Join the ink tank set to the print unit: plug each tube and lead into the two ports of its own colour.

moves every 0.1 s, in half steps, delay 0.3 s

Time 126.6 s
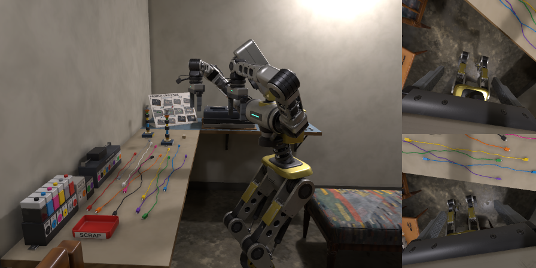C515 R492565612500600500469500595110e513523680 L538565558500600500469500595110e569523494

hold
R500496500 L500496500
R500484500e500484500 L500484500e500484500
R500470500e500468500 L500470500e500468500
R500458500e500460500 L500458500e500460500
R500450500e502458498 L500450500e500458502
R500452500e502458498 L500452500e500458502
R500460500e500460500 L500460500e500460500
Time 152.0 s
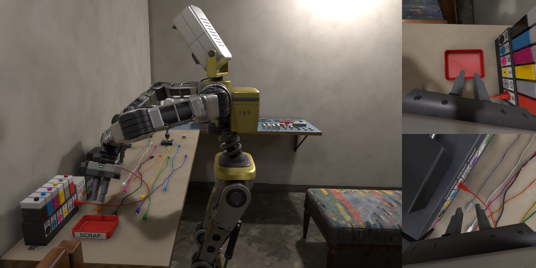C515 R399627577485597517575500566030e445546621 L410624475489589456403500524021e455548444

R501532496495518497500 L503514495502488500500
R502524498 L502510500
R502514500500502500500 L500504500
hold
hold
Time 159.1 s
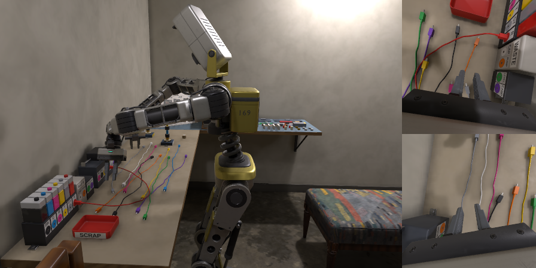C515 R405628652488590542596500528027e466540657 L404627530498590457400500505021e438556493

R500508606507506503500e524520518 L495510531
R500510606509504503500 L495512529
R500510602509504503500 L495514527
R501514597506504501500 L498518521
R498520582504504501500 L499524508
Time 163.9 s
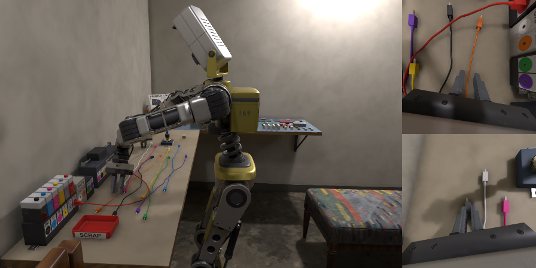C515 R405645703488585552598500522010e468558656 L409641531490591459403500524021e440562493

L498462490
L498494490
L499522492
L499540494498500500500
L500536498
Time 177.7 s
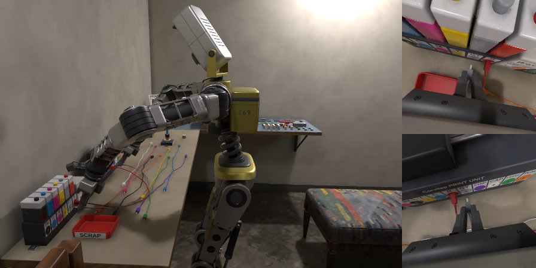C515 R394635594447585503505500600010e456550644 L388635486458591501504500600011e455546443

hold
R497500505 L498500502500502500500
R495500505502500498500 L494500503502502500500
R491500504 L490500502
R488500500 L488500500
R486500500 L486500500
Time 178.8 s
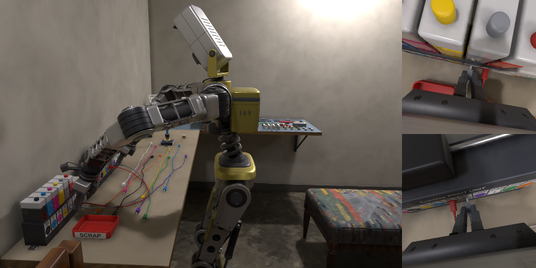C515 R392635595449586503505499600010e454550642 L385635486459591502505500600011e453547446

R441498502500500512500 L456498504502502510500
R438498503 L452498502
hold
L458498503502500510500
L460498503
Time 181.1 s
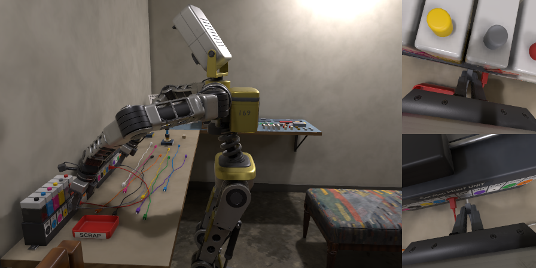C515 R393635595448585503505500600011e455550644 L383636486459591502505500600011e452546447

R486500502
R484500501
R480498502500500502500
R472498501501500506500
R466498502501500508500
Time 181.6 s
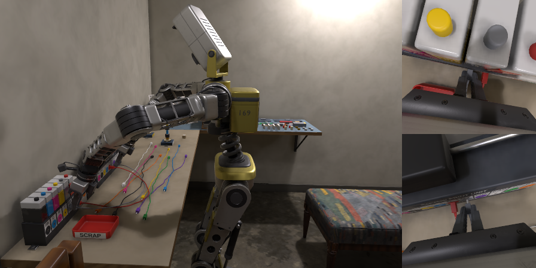C515 R391635594453588502505500600011e453548641 L383636486459591502505500600011e452546447

R462498503499500508500
R458498503500500510500
R460498503
hold
R460496501 L504500499
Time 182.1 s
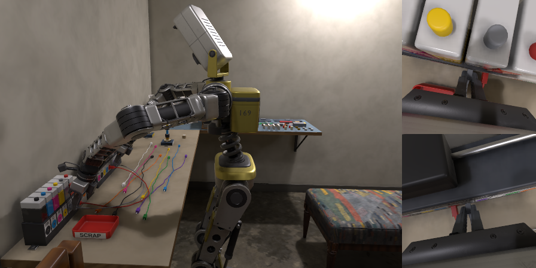C515 R389635594453588503505499600011e453548640 L383636486458591502505500600011e452546447

hold
R460496503 L502500502
hold
R462496503
R472498501499500508500 L504500499
R484498501499500506500
R496498501500500502500 L506500499500500500500
R504500499502500500500
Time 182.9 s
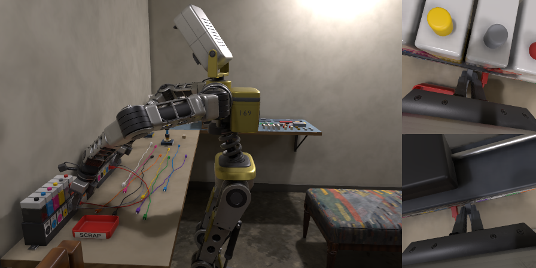C515 R388635594453588503505499600011e452548639 L383636486458591502505500600011e452546447

R506500499
hold
hold
R504500499500500500510 L502500500500500500510
R502498500 L502498500
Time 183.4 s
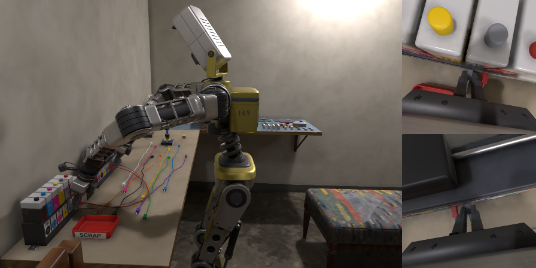C515 R388635594453588504505498600011e452548640 L383636486458591502505500600011e453546446

R506490499 L504490499
R509480503500502500500 L506480499500498500500
R519468513500508500500 L517466507500490500500
R527460526498514502500 L525456518500480500500
R529462552499520504500 L528458534500470500500
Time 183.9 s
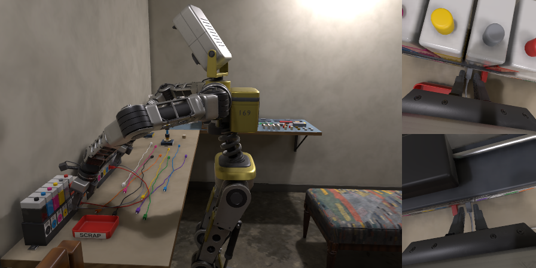C515 R390633595453588504505498600021e453547641 L384633486458591502504500600021e454545445

R529472574501526504506 L527468548500464500503
R528480588501528504500 L527478560500464500500
R527488595501528504500 L526484566500464500500
R524492601503528504500 L526490568500462498500
R523496606503528504500 L525494571500462498500
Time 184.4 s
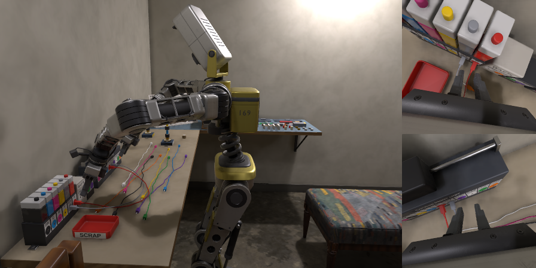C515 R398624610452586514526499597027e462542653 L392624497459590490477500597024e451542449

R521500608503530506500e550496540 L523498571500464500500
R521502608503530506500e547494534 L521502571500464500500
R519504608503528504500 L520504570500464500500
R519506608503528504500 L520504570500466500500e479512579
R519508608503528504500 L518506570500466502500e484514582
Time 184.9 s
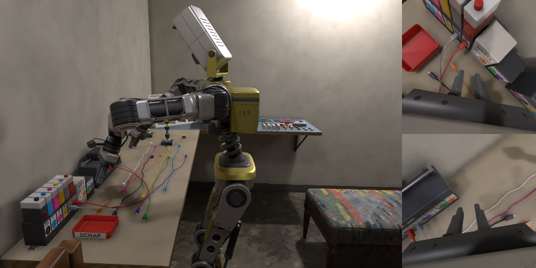C515 R404623640453584529551499586027e476541665 L398622516465591476444500583024e441545467

R519508608503528504500 L518508570502466502500
R517510609505530503500 L518510568502466500500
R517510607505530503500 L518512566500468500500
R517512607505528503500 L517512564500470500500
R515512607505528503500 L517514564500468500500
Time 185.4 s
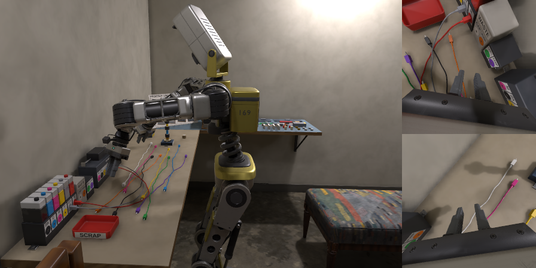C515 R409625670461581543573499569027e486542671 L404624536475591466420500560024e437550489

R515514607505528503500 L517516560500470500500
R515516607505528503500 L516518558500470500500
R512518603505528503500 L513522551500472502500
R509520598505526503500 L512526543500474502500
R504522581502518502500e469520483 L506528523500482500500
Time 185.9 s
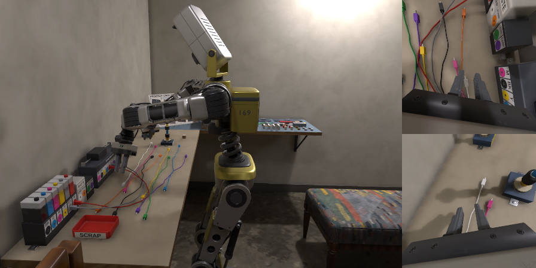C515 R413629700472578555589499546027e488545672 L408628553486591460406500533024e441556511

R499522561502510502500e468520481 L503530504
R495516541 L500524490
R496512523 L500516488
R498506511 L499508492
R498502502
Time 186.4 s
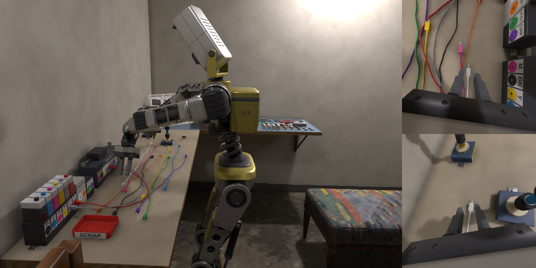C515 R414635720479577561595500532027e481551667 L410636558492590458402500520024e445562520

L500500498500498500500
hold
R500502500 L500502500
R500510500 L498510502
R500520500 L498518502
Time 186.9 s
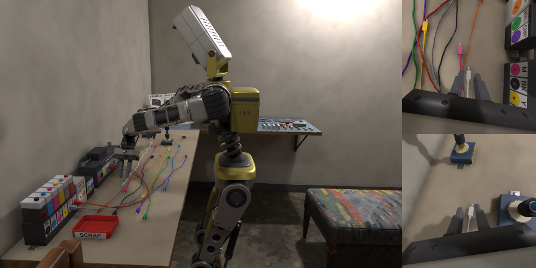C515 R414636722479576561595500532027e480552667 L410637557492591458402500519024e445562519

R500528500 L498526502
R500532498 L498530502502500500500
R500528498 L498526502
R500520500 L498520500
R500512500 L500512500
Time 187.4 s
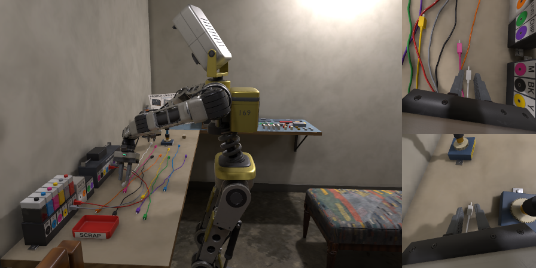C515 R414642722479576561595500532027e478556664 L410642557492591459402500519024e448565522

hold
hold
R500500502500500498473 L502504500500500500477
hold
R500500500500500500500
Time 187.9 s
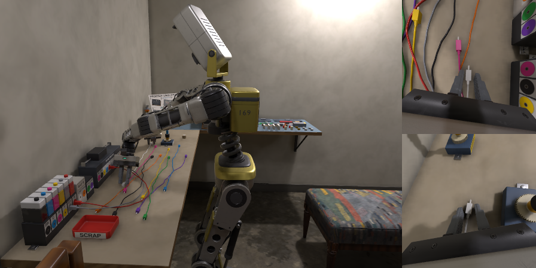C515 R414645722479576561595500532027e476559663 L409645557492591459402500519024e449567523

hold
hold
hold
L500502500500500500510
L500502500500500500505
hold
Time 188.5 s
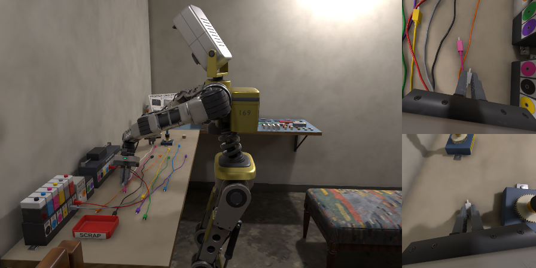C515 R414645722479577561595500532011e476559663 L410645557492591459402500519011e449567523

L500502500
L501502504
L501502508
L502502510
hold
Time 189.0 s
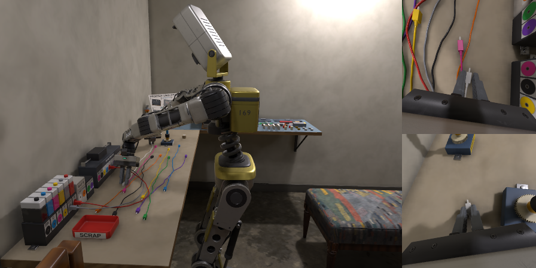C515 R414645722479577561595500532011e476559663 L410645558492591458402500519016e449567524

hold
hold
L502502502502500500484
hold
L500502502
hold
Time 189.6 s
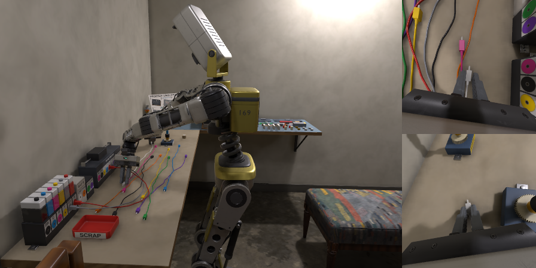C515 R414645722480577561595500532011e476559663 L410645558492591458402500519016e450567525

hold
hold
R502492500 L503494504
R508480499 L509480503
R515460495 L514458500500502500500
R521440492 L522440498500506500500
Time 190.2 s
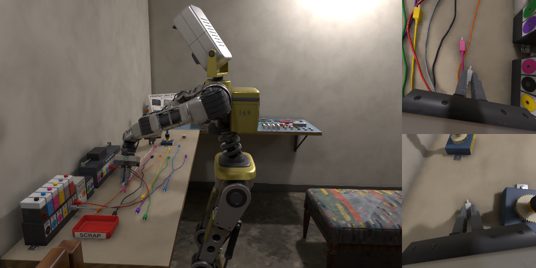C515 R414645722479577561595499533011e477558663 L410645559492591459402500519011e450567525

R526420487e566450541 L530422499500512500500
R529410483 L538408495500520498500
R531406470500498500500 L541404489498526498500
R531410456500496500500 L542408482498530500500
R528420440500490500500 L544416474500532500500e481434453
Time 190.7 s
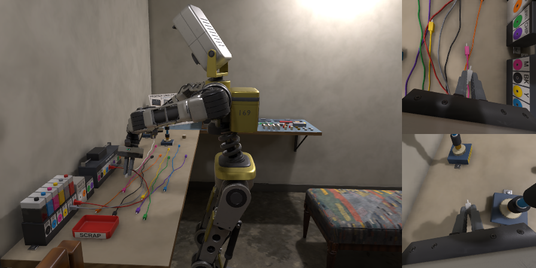C515 R419629719479577561595500532011e491546673 L416629559488591460404499527011e441556513

R523432425500482498500 L542426464500532498500e485430452
R521446413500478498500 L539442455498532498500
R517458403500476500500 L534456451498530498500
R514472398500474500500 L529468448500528498500
R514484394500472498500 L525478447500528498500
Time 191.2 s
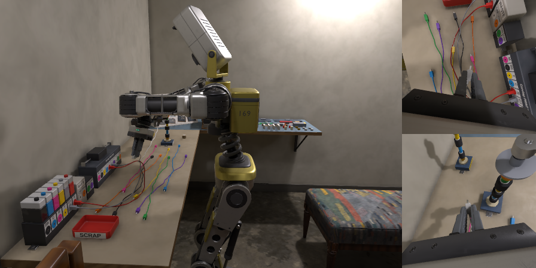C515 R427606703473577558591500542011e511542677 L427606552477591465416499554011e437539499

R511494392498472498500 L521488446500528498500
R509502391498472500500 L515496445498526500500
R507508389500472500500 L508506444498524500500
R503514390500472498500 L504512444500526500500
R499520391500472498500e453496498 L498518443500526500500
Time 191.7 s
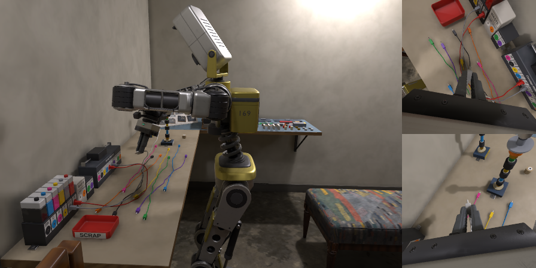C515 R431601675459577550577500564011e517542678 L435599537469591473434500575011e438533481

R497524391500470500500e442496496 L492524445500526498500
R493530394498470500500e429496490 L484530446500526498500e528512426
R488534397498470500500 L474536448500528500500e533522425
R480538400500470500500 L465542449500530500500e538522426
R471546404500470498500 L455548453500532500500
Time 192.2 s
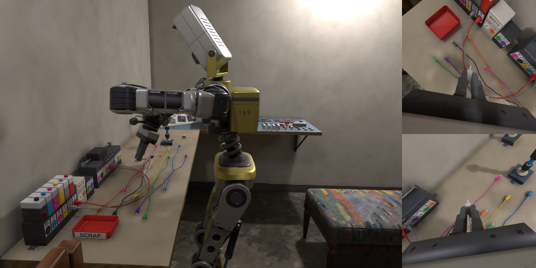C515 R431605644447576537557500582011e502541676 L434604521463591481454500589011e443534461

R458552414500468500500 L440554460500532500500
R447554428498468500500 L427558466500534500500
R436554446498470500500 L417558478500532502500
R427552464500472500500 L412556487500528502500
R421552479500476500500 L410554496500522500500
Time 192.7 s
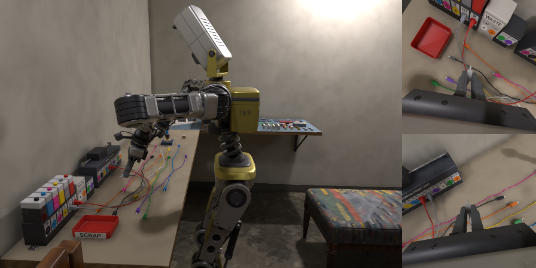C515 R423618618439577520530500595011e479546667 L421617509459591493483500598011e453540446

R417548490498478500500e462510468 L411550502500516500500
R425538499498484500500 L421540504
R436526505500492500500 L436528505
R456514504 L454514506
R472504503 L472506503
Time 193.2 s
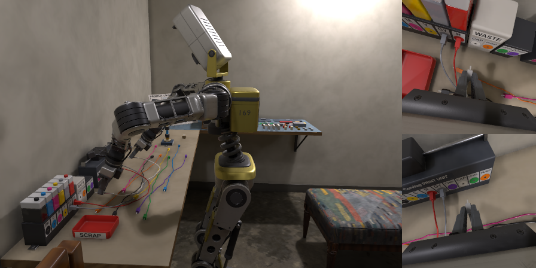C515 R402632610436577504507500600011e468550658 L397633506458591501504501600011e449546452

R486500502 L486500502
L496498503
hold
hold
R498500502 L500498498500502502500
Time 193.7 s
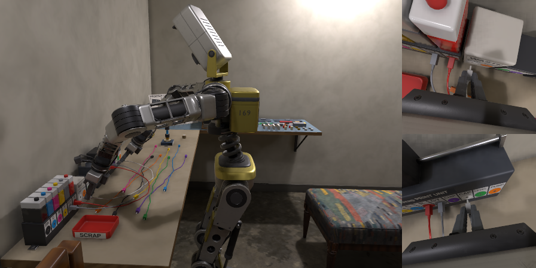C515 R393635610436577503505500600011e465551655 L388635506458591501504500600011e447547456

R496500503500498500500 L496498499
R492500501 L492498499500500502500
R488500500 L488500502e494494509
R486500499 L486500502
R480498502500500502500 L484498501
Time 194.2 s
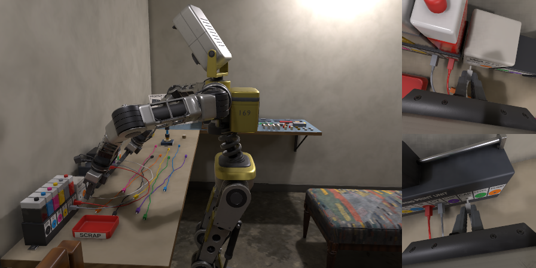C515 R392635611436577503504500600011e464551655 L387635506457590502505500600011e447547455

R472498501501500504500 L478500500500500502500
R464498502501500506500 L470500501501500506500
R458500503 L465500500
R456500504499500508500 L460498501501500508500
R452500502500500510500 L456498502502500510500
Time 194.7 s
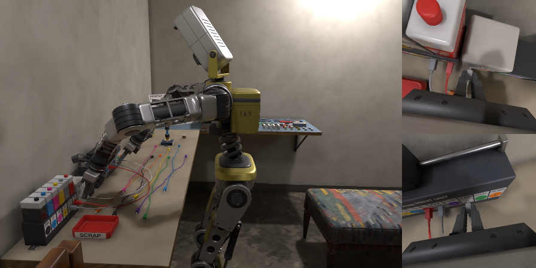C515 R391635611437577503504500600011e463551654 L385635506457590502504500600011e445547458

R452500502 L451498500
hold
hold
R454500504
hold
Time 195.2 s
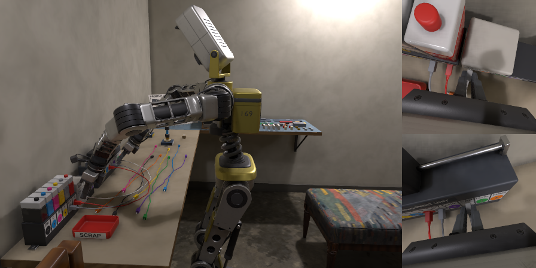C515 R389635611436577503505500600011e462551653 L384635507458591502505500600011e445547459

R456500504 L462498501
R468500504501500508500 L472500501501500508500
R482500503501500506500 L484500501501500506500
R494500501501500504500 L496500499500500502500
R504500501500500502500e500494500 L504500499500500500500
R504500501500500500500e500494500 L506500499
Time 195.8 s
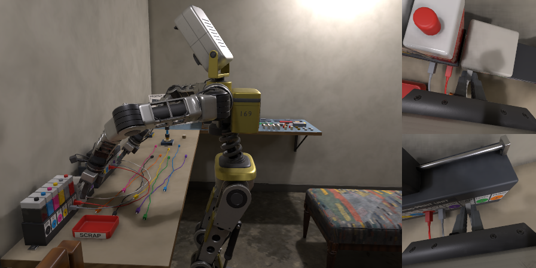C515 R389635611436577503504500600011e463551653 L384635507457590502505500600011e445547458

hold
R504500501
hold
R504500501500500500510 L506500499500500500510
R504500501 L504500499
R500498500 L500498500
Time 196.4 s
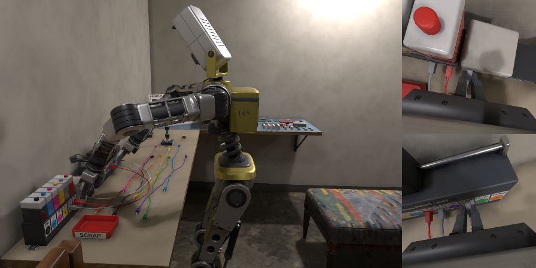C515 R389635611436577503504500600011e463550654 L384635507457590502505500600011e445547457

R502492500 L500492500500498500500
R512484500500504500500 L508482499500494500500
R525474504500516498500 L516470497500482500500
R530470509499526496500 L521462494500470500500
R531472513499534494500 L523466494500466500500
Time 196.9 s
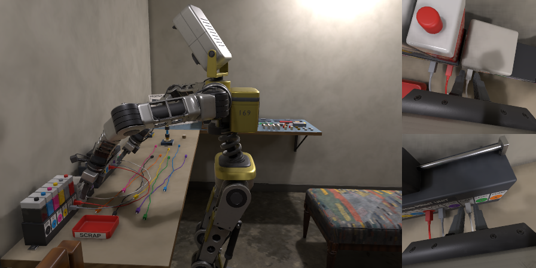C515 R390634611436577503505500600021e464549655 L385634506457590502504500600021e446545457

R531476517499538494500 L524474496500464498500
R530482519499538494500 L524478496500464498500
R529486523499538494500 L526482495500464500500
R527488526497536496500 L528488495500464500500
R527490528497536496500 L528490495500466500500
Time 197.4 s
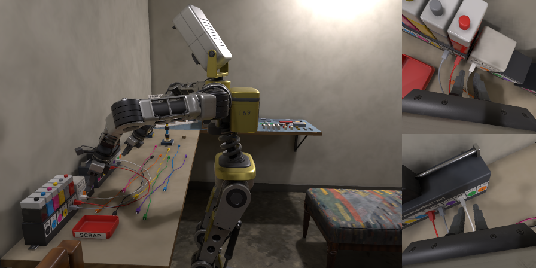C515 R399626614443580520533500594021e465547656 L391625505459591490475500597021e446542456

R526494530497538494500 L528494495500468500500
R526498532497538494500 L526498495500468500500
R526500532497538496500 L526500495500468498500
R526500532497538496500e503494504 L526502495500468498500
R524502532495538497500 L526504495500470500500
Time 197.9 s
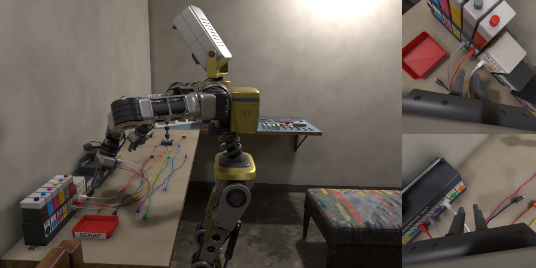C515 R406624622457583536564500577021e466547657 L398622504464590477445499583021e445542457

R522504533495536497500 L528506495500470500500
R522506533495536497500 L525508493500470500500
R522506533495538497500 L523510494500470500500
R522508533495538497500 L525510493500470500500
R522510533496538499500 L525512493500470500500
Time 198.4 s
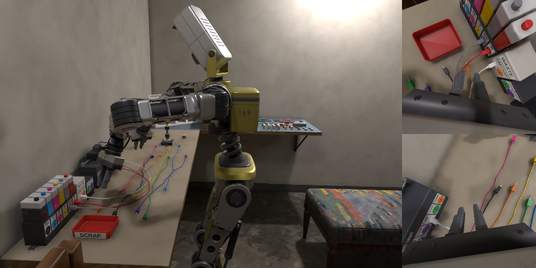C515 R413624631474585545587500549021e467547658 L406623502473591467422499563021e444544459

R522512531496536499500 L523514492500468498500
R520512531496536499500 L521514490500468498500
R518514531494538499500 L521514490500470500500
R518514531494538499500 L521518490500468500500
R519516529496536501500 L520520486500468500500
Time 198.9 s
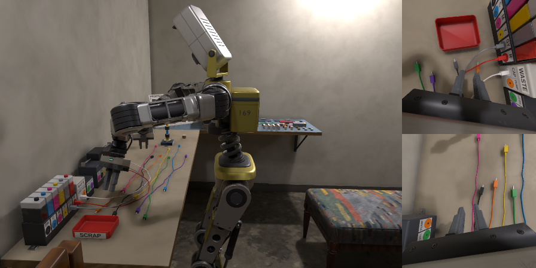C515 R419627640493588547599500515021e470549660 L412626500485591461407500537021e444548460

R517520527496536501500 L517520483500468500500
R515524530496528501500 L514526477500472500500
R516528532496520501500 L510528476500480500500
R513526526 L506526477500490500500
R509518517500502500500 L503520481
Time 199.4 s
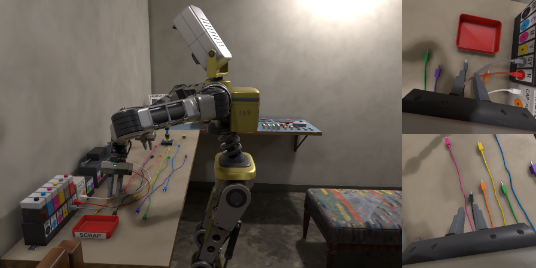C515 R424632648509590542598500479021e473551662 L418632496497591458400500507021e445552459

R506510509 L502510489
hold
L500500500
hold
R498500500 L500502500
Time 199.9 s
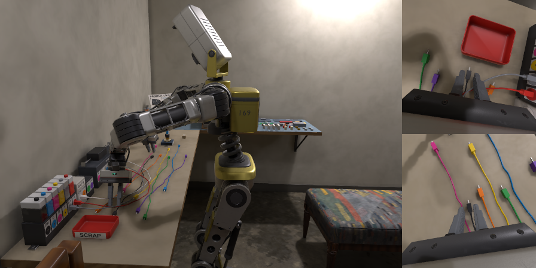C515 R427637654511591541596500473021e475553664 L419637492500591458400500500021e447554457

R498508500 L500510500500498500500
R498520498 L498518502e495502509
R498528500500502500500 L498526502500498500500
R500530500 L498528502500498500500
R500526500 L500528500500498500500
R500520498 L500520500
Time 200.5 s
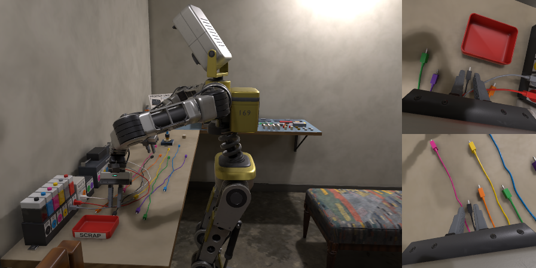C515 R426640654512591541596500473021e474554662 L419640492500591458400500500021e446555459

R500512500 L500512500
hold
R500502500 L500502500
R500502500500500500479 L500502500500500500479
R500502500 L500500500
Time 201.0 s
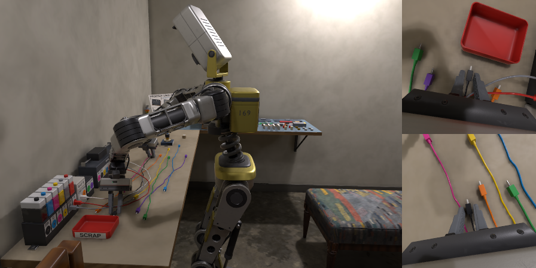C515 R426645654512591541596500472021e473557661 L419645492501591458400500499021e446558460

hold
hold
hold
hold
R508494499 L506492501
R516484497 L514482500
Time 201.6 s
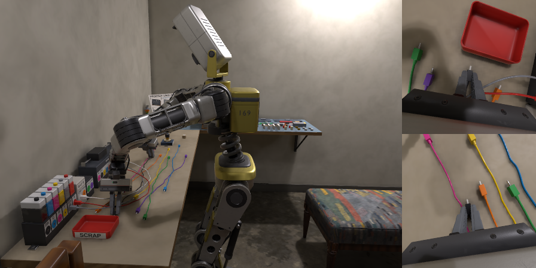C515 R426645654511590541596500472011e473557661 L419645492501591458400500499011e446558460

R528466497500498500500 L528464499
R541448493500494500500 L543448501
R553432489500486500500 L557432498
R560422483500480500500 L562422495
R560418473500474498500e554460531 L561418491500502498500
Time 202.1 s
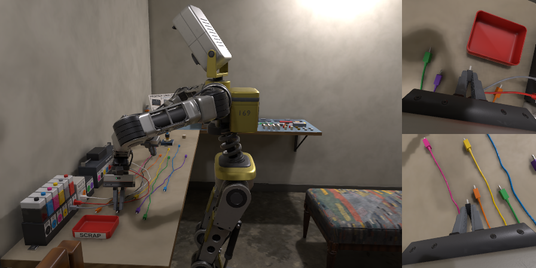C515 R432638653510591541597500475011e479553666 L425638492500591458400500499011e448554456

R555418466500468498500 L558416486500508498500
R547420455500466498500 L551418479498516498500
R541422444500464498500 L542420474498524498500
R531428434502462498500 L533426468500528498500
R522434427502462500500 L524434463500530500500
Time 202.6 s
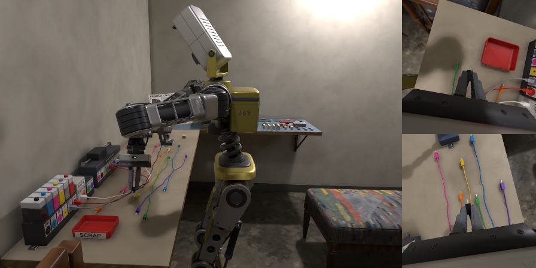C515 R448615644499591542600501501011e493544674 L441615489497591458400500506011e454543444

R510440419500464500500 L513444459500532500500
R501448416500464498500 L503450459498532498500
R493458412500462498500e419474455 L494456456498530498500
R486466409500462500500e413470444 L488464453500530500500
R479474406500462500500e416460438 L481474451500530500500
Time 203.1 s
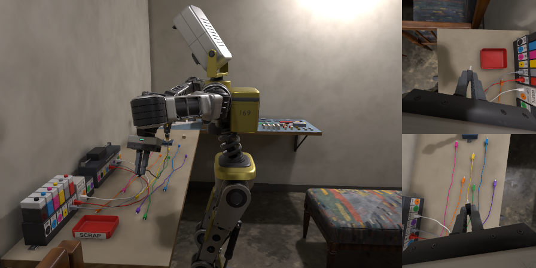C515 R453596621483591539592500540011e484539670 L446596478484591461407500537011e469535431

R473480405498462498500e425462430 L473482452500530500500
R463488407500464498500 L465490453500532500500
R457498408500464500500 L459496454498534500500
R454510411498462500500 L454508455498534500500
R446516414498462500500 L448518456500536500500
